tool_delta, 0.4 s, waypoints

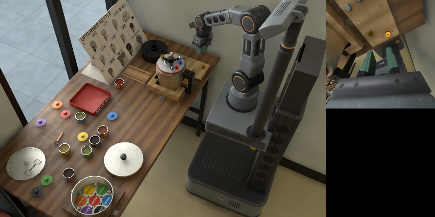R 205 1257 1406, 0 100 -1, 75 1 67, 27. Base. Camera 1420, 0 78 62, 100 0 0

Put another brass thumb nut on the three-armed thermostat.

R493527596500500453500 B500500500
